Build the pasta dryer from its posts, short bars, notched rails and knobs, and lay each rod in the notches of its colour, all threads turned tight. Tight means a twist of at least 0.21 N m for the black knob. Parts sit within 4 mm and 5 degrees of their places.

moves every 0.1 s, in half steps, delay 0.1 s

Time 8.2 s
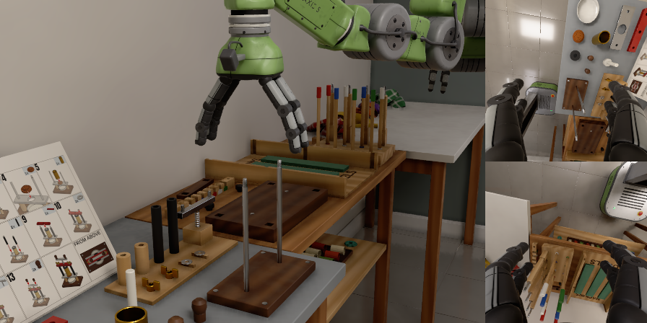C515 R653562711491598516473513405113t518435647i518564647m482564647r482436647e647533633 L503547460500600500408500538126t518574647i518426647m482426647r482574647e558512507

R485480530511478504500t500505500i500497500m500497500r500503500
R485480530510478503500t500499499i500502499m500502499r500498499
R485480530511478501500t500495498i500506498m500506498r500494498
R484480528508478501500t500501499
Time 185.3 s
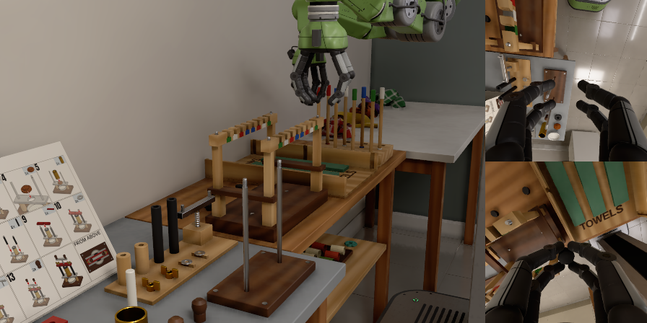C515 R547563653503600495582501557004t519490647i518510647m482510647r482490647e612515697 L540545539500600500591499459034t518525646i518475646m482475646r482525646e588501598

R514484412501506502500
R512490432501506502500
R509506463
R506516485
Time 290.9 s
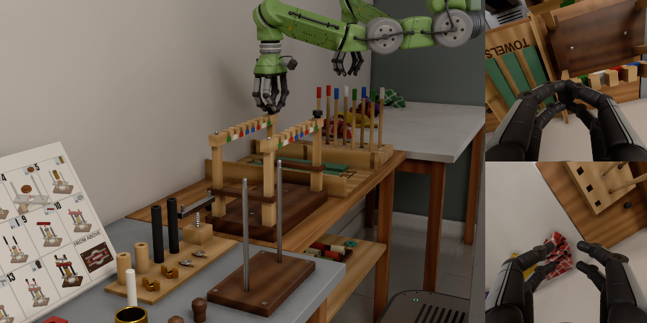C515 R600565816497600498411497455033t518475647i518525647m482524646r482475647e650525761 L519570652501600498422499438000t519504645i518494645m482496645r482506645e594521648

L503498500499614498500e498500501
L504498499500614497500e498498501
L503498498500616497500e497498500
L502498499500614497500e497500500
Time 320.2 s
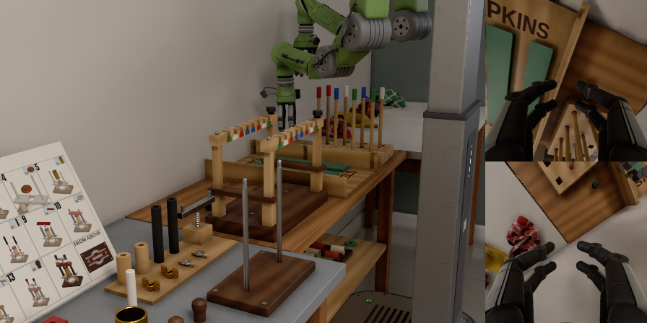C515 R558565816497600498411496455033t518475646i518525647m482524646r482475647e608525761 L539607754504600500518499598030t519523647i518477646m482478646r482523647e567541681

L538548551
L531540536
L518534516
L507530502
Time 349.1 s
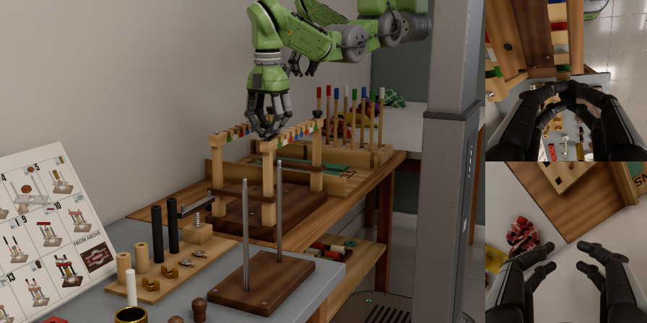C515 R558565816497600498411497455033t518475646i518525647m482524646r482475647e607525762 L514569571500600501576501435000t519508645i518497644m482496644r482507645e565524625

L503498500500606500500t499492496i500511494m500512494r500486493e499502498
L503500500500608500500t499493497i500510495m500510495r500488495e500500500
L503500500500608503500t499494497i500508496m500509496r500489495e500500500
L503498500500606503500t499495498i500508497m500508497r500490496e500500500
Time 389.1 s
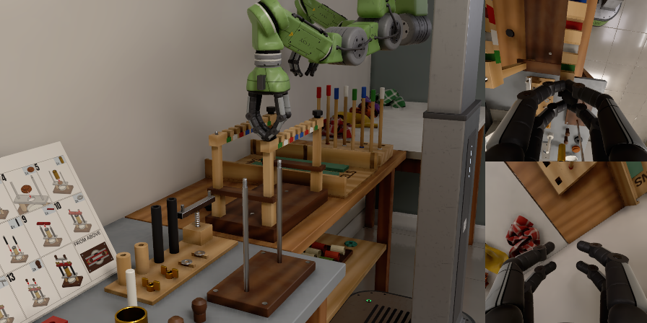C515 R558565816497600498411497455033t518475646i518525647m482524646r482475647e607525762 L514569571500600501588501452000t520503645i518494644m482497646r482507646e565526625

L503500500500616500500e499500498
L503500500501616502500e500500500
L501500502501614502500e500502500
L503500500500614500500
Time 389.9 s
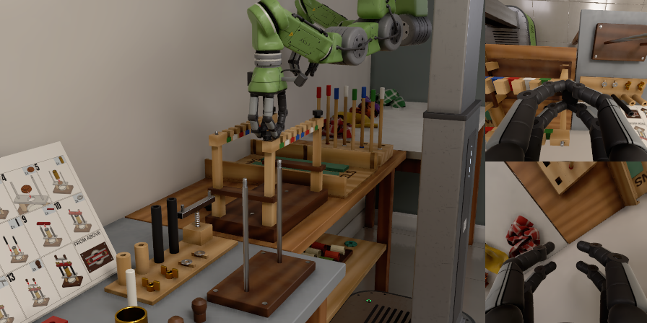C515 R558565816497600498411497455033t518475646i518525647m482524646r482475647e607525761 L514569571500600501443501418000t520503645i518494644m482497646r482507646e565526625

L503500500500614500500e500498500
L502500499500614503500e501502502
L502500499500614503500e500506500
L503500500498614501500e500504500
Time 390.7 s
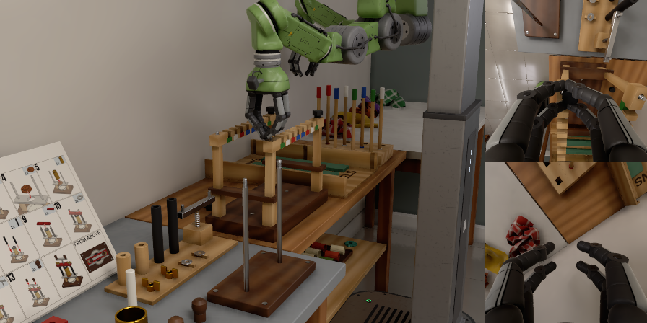C515 R558565816497600498411497455033t518475646i518525647m482524646r482475647e607525761 L514569571500600501412500547000t520503645i518494644m482497646r482507646e565525625

L503500500
L502498499t499479486i500531479m500534475r500465476
L502492499t499481488i500529482m500531478r500468479
L500484500t499482490i500527484m500530480r500469481e498500497
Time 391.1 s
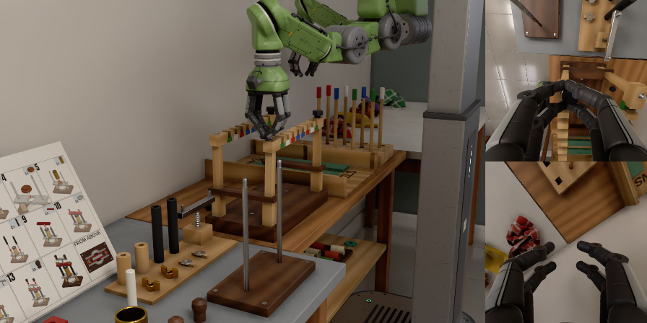C515 R558565816497600498411497455033t518475646i518525647m482524646r482475647e607525761 L514569571500600501412500547000t520503644i518494644m482497646r482507646e565525625

L501480502t499483490i500525485m500528481r500471482e498498497
L501480502t498484491i500524486m500527483r500472483e498496497
L500480500r500473484e499490498
L498482501t498485492i500523487m500526484e497490500
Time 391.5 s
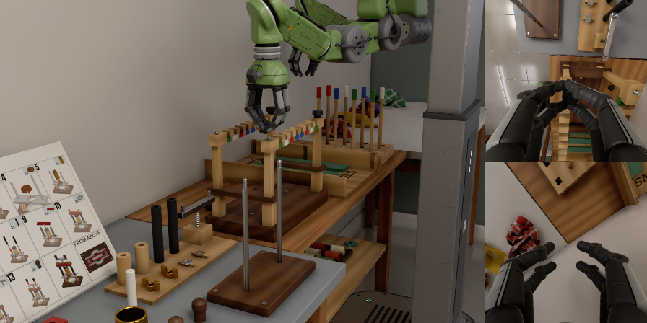C515 R558565816497600498411497455033t518475646i518525647m482524646r482475647e607525762 L514566571500600501412500547000t520503645i518494645m482497646r482507646e564524625

L500488500r500474485e498494497
Lt499485492
L503498500i500522488m500525485
hold
L503498500
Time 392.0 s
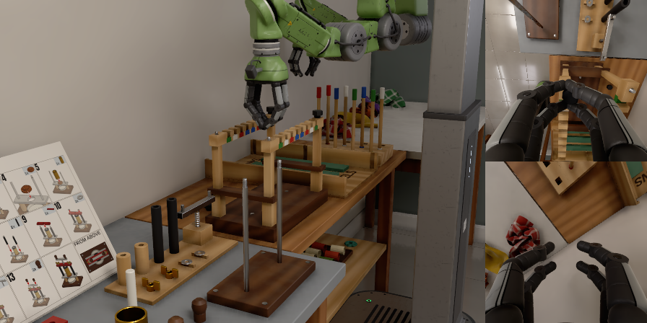C515 R558565816497600498411497455033t518475646i518525647m482524646r482475647e607525761 L513564571500600501411500547000t520504645i518494645m482497646r482507646e564523624

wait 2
L502498499500488500500
L502498499500468500500
L503498500500434500500
L503500500500404500500
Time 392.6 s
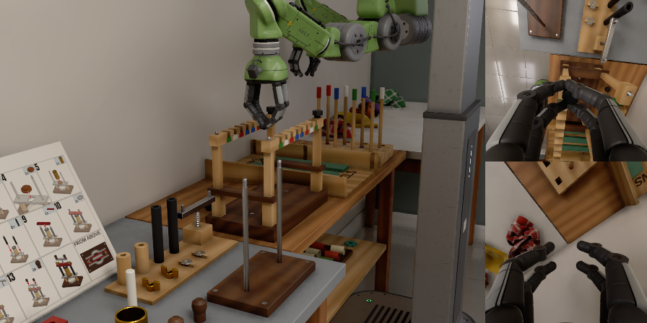C515 R558565816497600498411497455033t518475647i518525647m482524646r482475647e607525761 L513563571500600501407500537000t520504645i518494645m482497646r482507646e563524624

L503500500500390500500r500475486
L503498500502386499500e496508495
L503498500502386499500e499498498
L503500500499386498500e500496500
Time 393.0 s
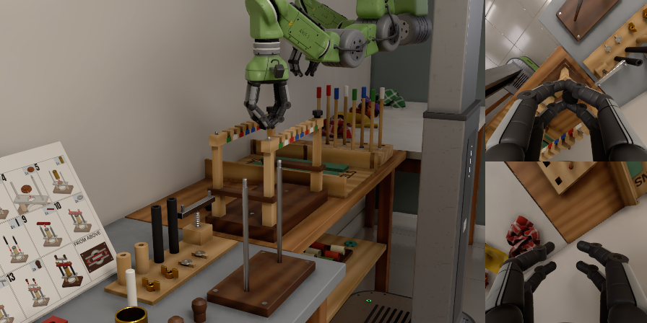C515 R558565816497600498411497455033t518475646i518525647m482524646r482475647e607524761 L513563571500600501407500464000t520504645i518494645m482497646r482507646e563527623

Re497508502 L503500500499386498500e501496502
L501498502500386500500e500496500
L503498500502386499500t498486492
L502498499502386499500e498502497
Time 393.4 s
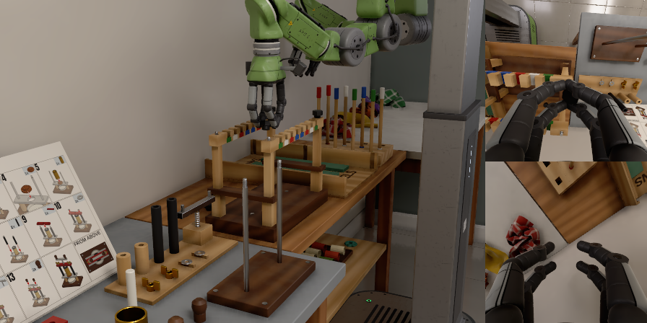C515 R558565816497600498411497455033t518475646i518525647m482524646r482475647e607526762 L513564571500600501464501407000t520504645i518494645m482497646r482507646e563526624

L502500499500386500500e499500498
L503500500499386498500e501498502
L503498500502384499500e499500498
L503498500502386499500e499498498
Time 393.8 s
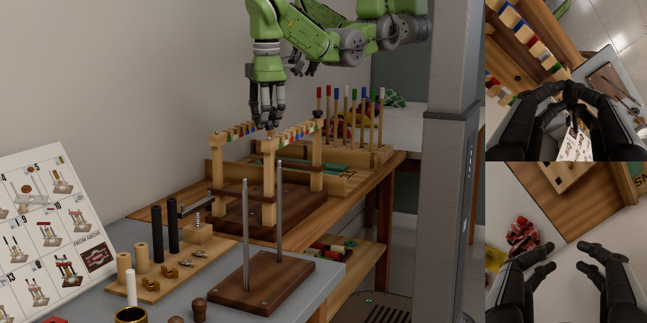C515 R558565816497600498411497455033t518475646i518525647m482524646r482475647e607525762 L513564571500600501545501411000t520504645i518494645m482497646r482507646e563527624

L503500500500386500500e500498500
L503500500499386498500e500498500
L503500500500386497500e499502498
L502498499500386500500e499500498
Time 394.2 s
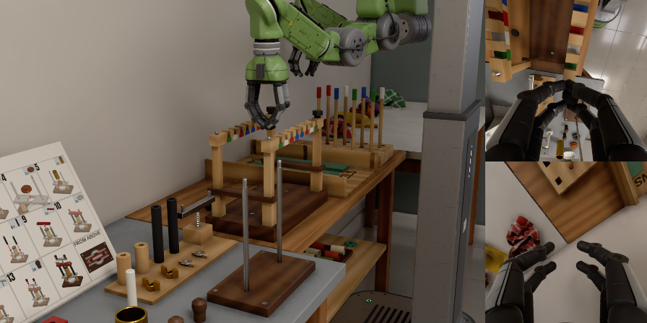C515 R558565816497600498411497455033t518475646i518525647m482524646r482475647e607525762 L513564571500600501596500473000t520504645i518494645m482497646r482507646e563526624

L502498499500384500500e500500500
L503498500500384500500e499500498
L503500500500386500500e500500500
L503498500500394500500
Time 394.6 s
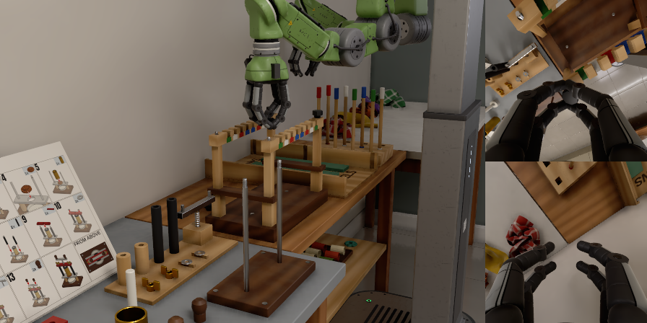C515 R558565816497600498411497455033t518475646i518525647m482524646r482475647e607525762 L513564571500600501584499554000t520504645i518494645m482497646r482507646e563526623

L507500505491432502500e510512515
L507502509482474506500e522520534
L507504512478496507500
L509502511475500507500
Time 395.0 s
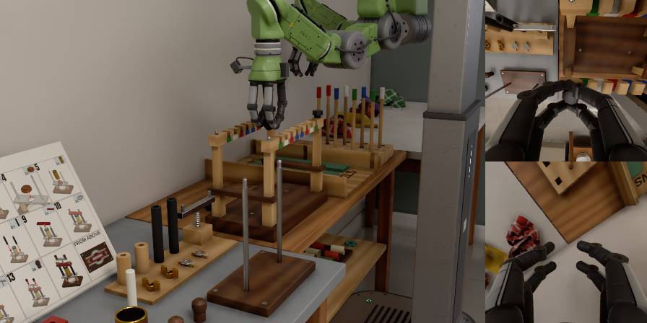C515 R558565816497600498411497455033t518475647i518525647m482524646r482475647e607525762 L514564572498600495547505588000t520504645i518494645m482497646r482507646e565529627

L510502513475500507500
L509504511477500506500
L509506511477500506500
L509508508478500505500
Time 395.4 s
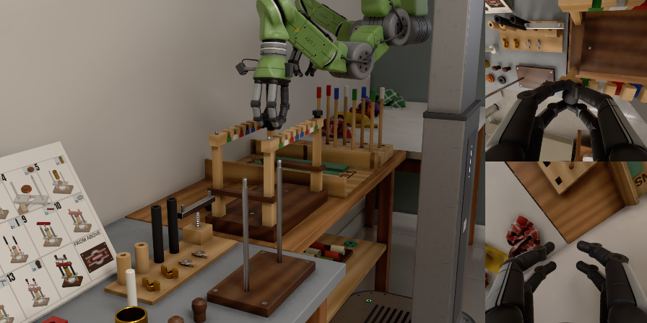C515 R558565816497600498411497455033t518475646i518525647m482524646r482475647e607525762 L515565574493597477546523585000t520504645i518494645m482497646r482507646e571537634

L508510507485500504500
L502512503492500503500
L503510500
hold
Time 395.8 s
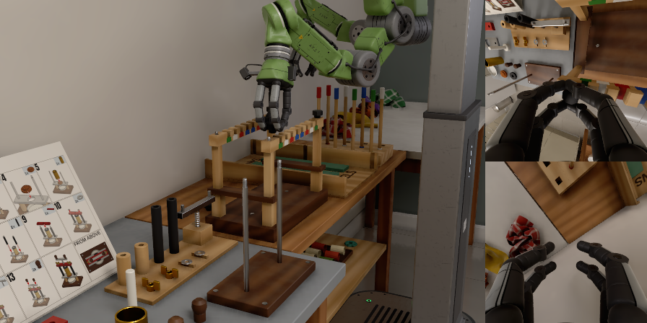C515 R558565816497600498411497455033t518475646i518525647m482524646r482475647e607525762 L516567575490594466545535582000t520504645i518494645m482497646r482507646e576542639

L502500499
hold
hold
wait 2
L502504499
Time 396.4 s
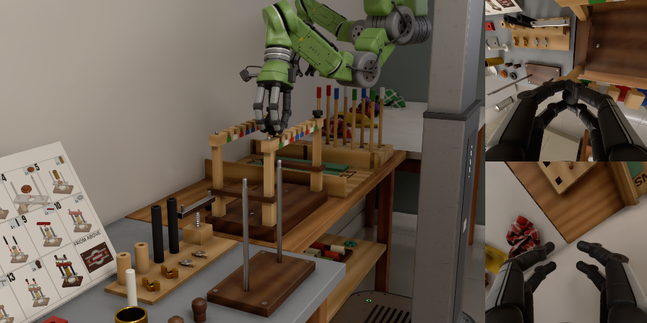C515 R558565816497600498411497455033t518475647i518525647m482524646r482475647e607525762 L516567575490593466545535582000t520504645i518494645m482497646r482507646e576542640

L502508499
L502508499
L503508500
L503506500
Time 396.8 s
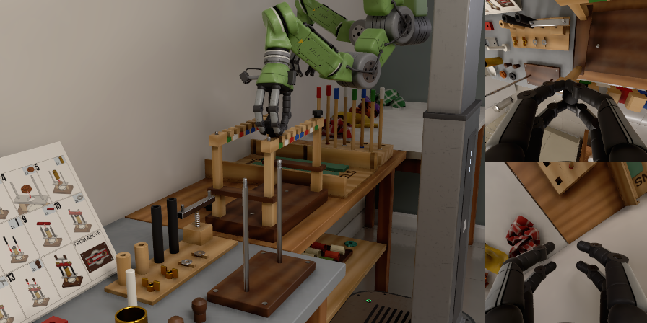C515 R558565816497600498411497455033t518475646i518525647m482524646r482475647e607525762 L516569575490594466545535582000t520504645i518494645m482497646r482507646e576543640

L502504499
L502502499502500499500
L503500498506500498500
L502500496513500497500
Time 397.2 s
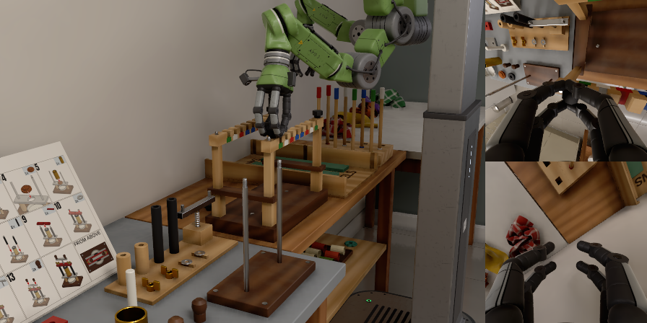C515 R558565816497600498411496455033t518475646i518525647m482524646r482475647e607525762 L516570575491594467545534582000t520504645i518494645m482497646r482507646e576543640

L502502496518498496500
L500500497519500495500
L500500497521500494500
L499500496521500494500
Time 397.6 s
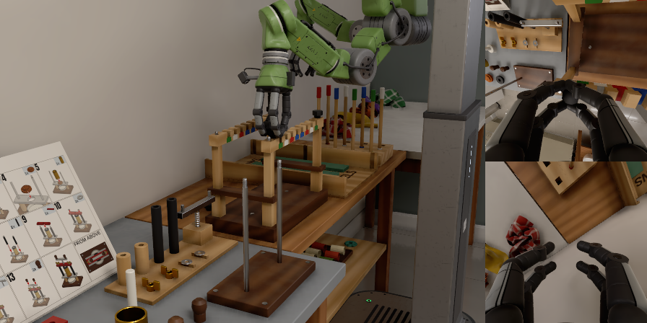C515 R558565816497600498411496455033t518475646i518525647m482524646r482475647e607525762 L516570575494597478546522586000t520504645i518494645m482497646r482507646e573540636

L502502496521500494500
L502502496519500495500
L502502496519500495500
L500502497518500496500t499486492
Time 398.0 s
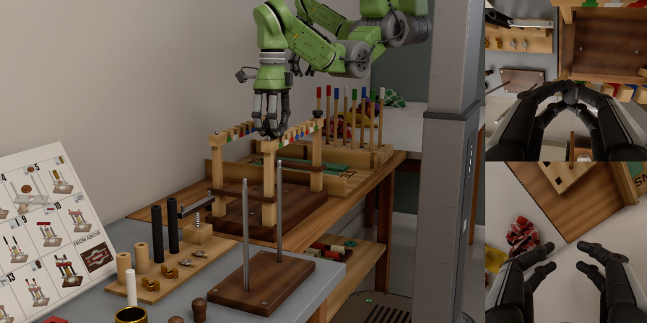C515 R558565816497600498411496455033t518475647i518525647m482524646r482475647e607525762 L516570575498600493547507588000t520504645i518494645m482497646r482507646e568535631

Re500502500 L500502497515500496500e489472483
L502502499510500497500
hold
L503500500
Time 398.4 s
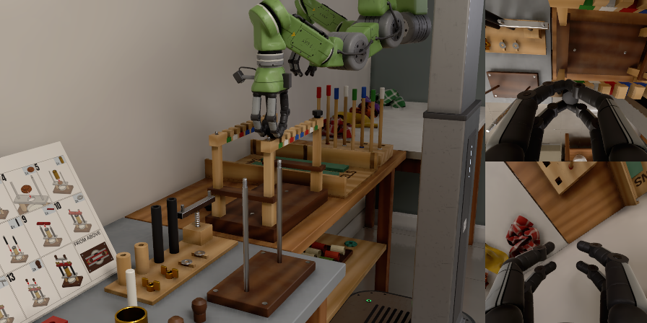C515 R558565816497600498411496455033t518475647i518525647m482524646r482475647e607526762 L516570575501600502547497588000t520504645i518494645m482497646r482507646e566529627

L503496500
L503492500498500501500
L503486500494500502500
L502484499
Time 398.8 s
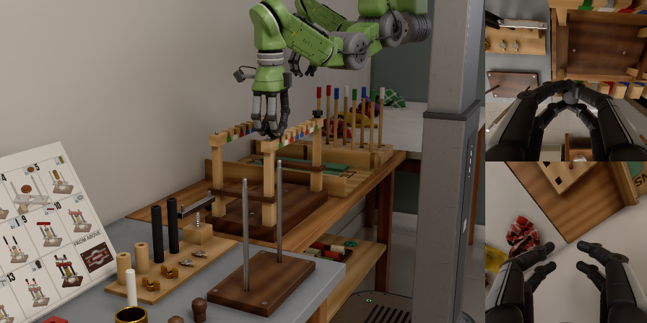C515 R558565816497600498411497455033t518475647i518525647m482524646r482475647e607526762 L516569575501600502547498588000t520504645i518494645m482497646r482507646e566529627

L503484500
L503486500
L502490499
hold
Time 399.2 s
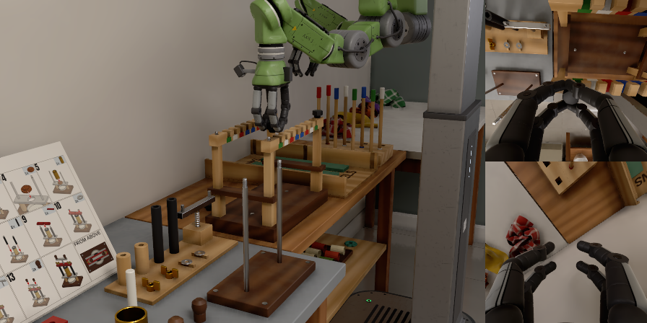C515 R558565816497600498411497455033t518475646i518525647m482524646r482475647e607526762 L516566575500600500547500588000t520504645i518494645m482497646r482507646e566528627

hold
L503498500
hold
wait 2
L500498497497488500500
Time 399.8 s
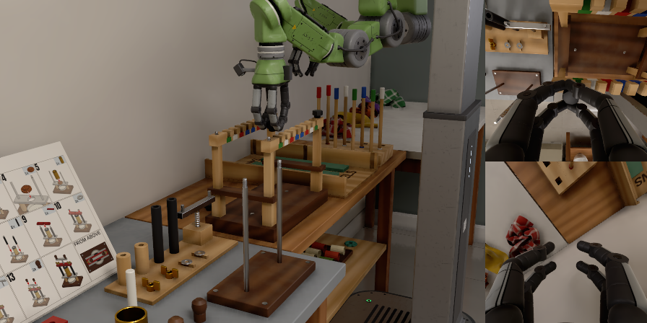C515 R558565816497600498411497455033t518475647i518525647m482524646r482475647e607526762 L516566575500600500547500588000t520504645i518494645m482497646r482507646e566527627

L501498494492478499500
L499498493489472499500
L498500491490468497500
L498500491490466497500
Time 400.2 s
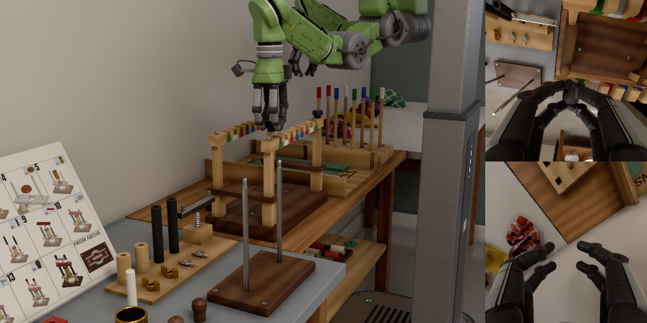C515 R558565816497600498411497455033t518475647i518525647m482524646r482475647e607526762 L516566574501600495535504594000t520504645i518494645m482497646r482507646e566529628

L498500491489468499500
L498498491489468499500
L499498493489468499500
L499500493490472497500
